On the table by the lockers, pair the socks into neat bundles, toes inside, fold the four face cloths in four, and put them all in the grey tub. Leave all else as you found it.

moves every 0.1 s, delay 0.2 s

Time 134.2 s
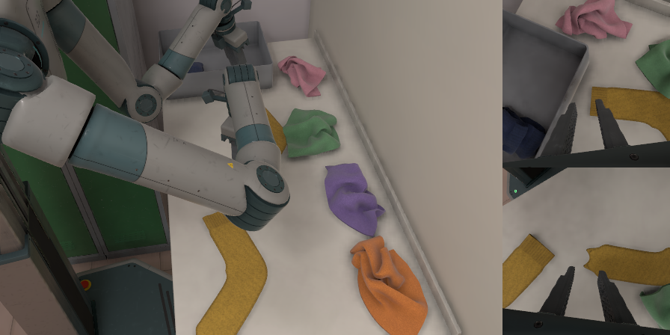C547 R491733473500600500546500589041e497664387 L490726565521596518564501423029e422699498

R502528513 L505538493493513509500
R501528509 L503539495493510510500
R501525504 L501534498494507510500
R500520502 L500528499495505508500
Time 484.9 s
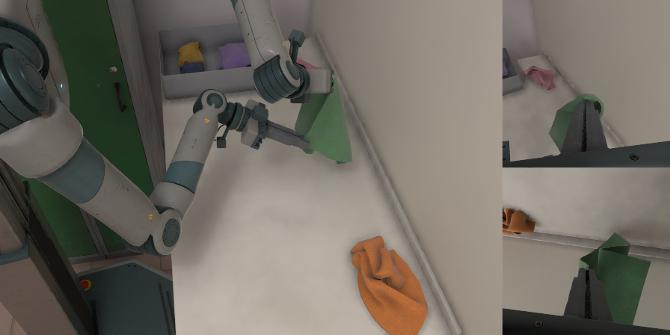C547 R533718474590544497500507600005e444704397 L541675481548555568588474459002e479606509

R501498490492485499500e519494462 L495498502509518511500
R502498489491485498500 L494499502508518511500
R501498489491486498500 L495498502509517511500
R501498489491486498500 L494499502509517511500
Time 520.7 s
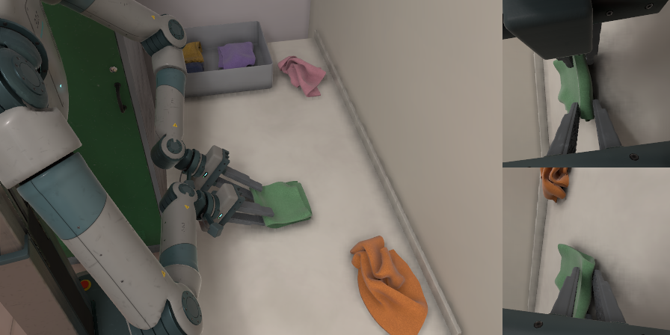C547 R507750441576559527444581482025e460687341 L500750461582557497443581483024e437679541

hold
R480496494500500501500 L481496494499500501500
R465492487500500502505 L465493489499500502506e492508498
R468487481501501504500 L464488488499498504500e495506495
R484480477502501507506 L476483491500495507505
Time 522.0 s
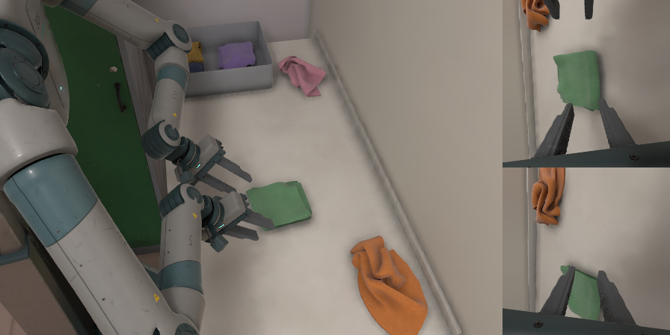C547 R504734418560575529425565486040e464664316 L490737457565575513430565470044e441679533

R544476473496499512500e518452486 L516486514490484508500
R545478475496499512500 L516488515490485508500
R533483483 L512492511492489505500
hold
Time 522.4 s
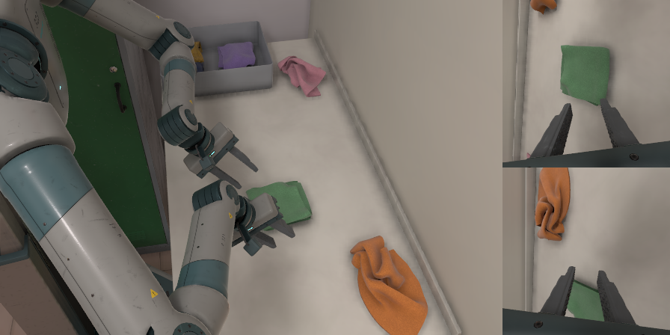C547 R515727407548584527417553482040e470647308 L494732460553583516430554453050e443678532

hold
L499498501
hold
hold
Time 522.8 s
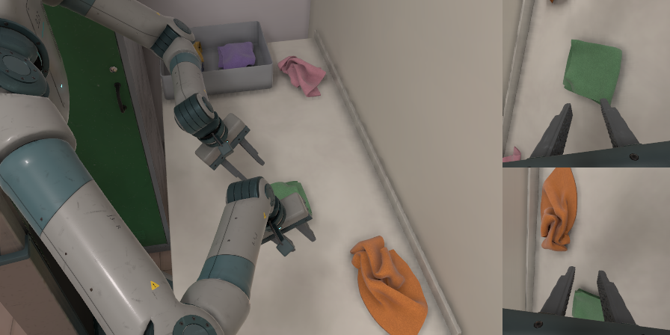C547 R524723402541587526414546481040e472640307 L497730462547587515432547443050e443677533

hold
hold
R500499501 L499500501
hold
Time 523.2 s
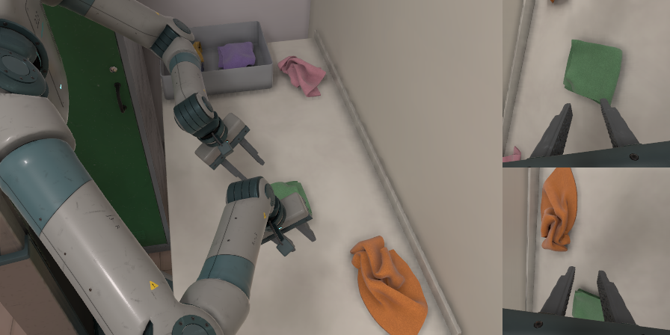C547 R524723402541587526414547481040e472640307 L497730462547587515432547443050e443677534

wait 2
L504499502497499503503
L510500504495497506506
L519501506491494510500
L527504508488492513504
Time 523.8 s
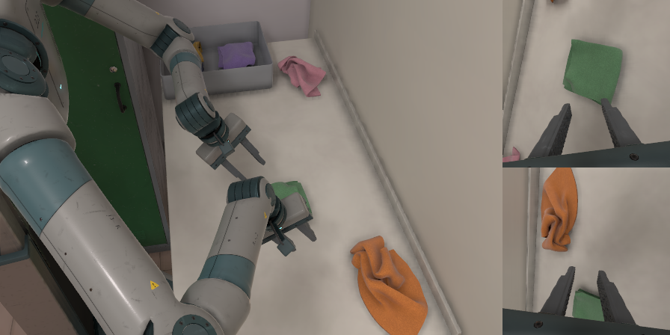C547 R524723402541587526414547481040e472640307 L498730463546588515432545442056e443677534

L534506509486490515500
L538509509485489515500
L538512509486489514500
L536515508487490513500
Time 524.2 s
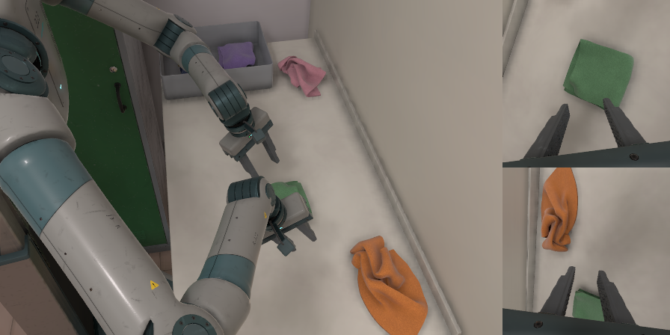C547 R524723402541587526414547481040e472640307 L509733465528596505433524430060e446674534

R498499500 L530516508490492510500
L523514505493494507500
L514509504496496504500
R498499501
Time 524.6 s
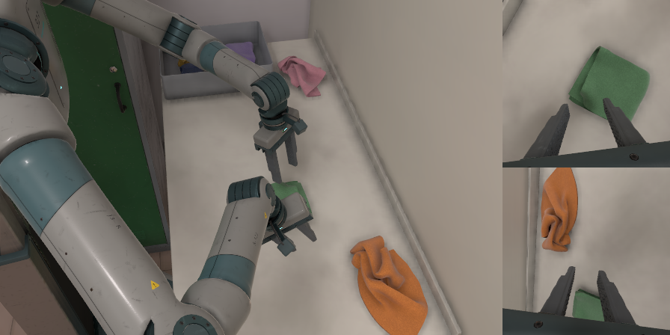C547 R524723402541587526414547481040e472640307 L521738467514599496438506421060e450672529

hold
hold
hold
L498508499499499503490
L498516497498498506482
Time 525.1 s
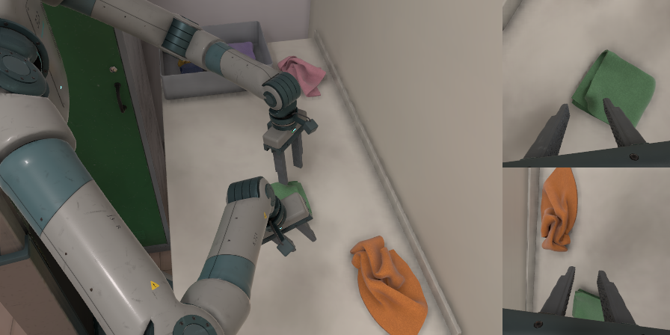C547 R524723402541587526414547481040e472640307 L523739467513599495440503420060e451671528

L498526496497497507500
L499530496498498505500
L499529498499499503500
L499522499
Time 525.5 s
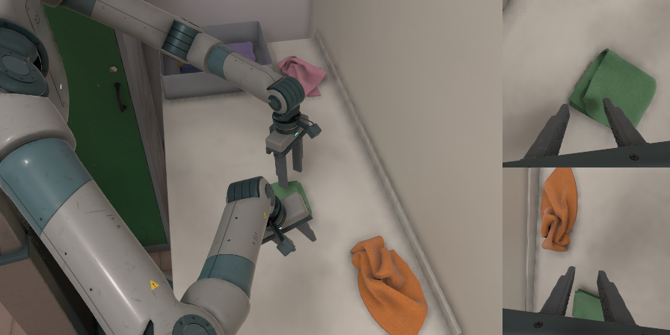C547 R524723402541587526414547481040e472640307 L522744467508599493441499419060e451672525

R498499501499499500500 L498513500
hold
hold
R499499500500500500500 L499500501
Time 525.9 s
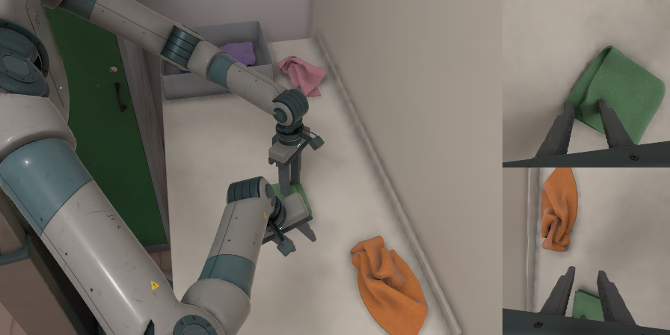C547 R524723402541587526414547480040e472640307 L522752466504600492442496419042e451674521

hold
hold
L499499501500500500490
L499499501500500500490
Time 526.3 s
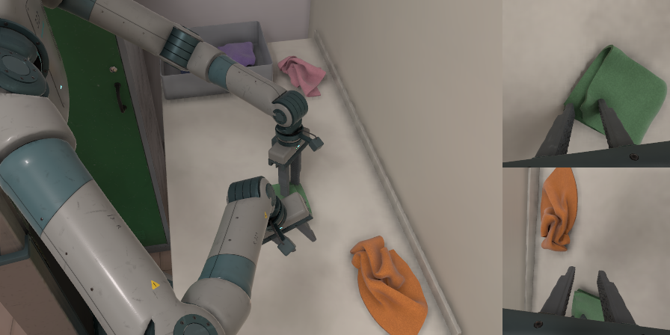C547 R524723402541588526414546480040e472640307 L522753466505600492442497419042e451674521

L499499501500500500490
hold
L499500500500500499497
hold
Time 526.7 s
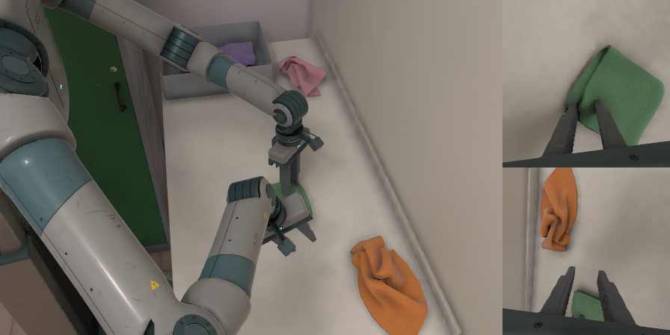C547 R524723402541588526414546480040e472640307 L522753466505600492442496419031e451674521

R499498501 L498500501500500500490
hold
L499499501
hold
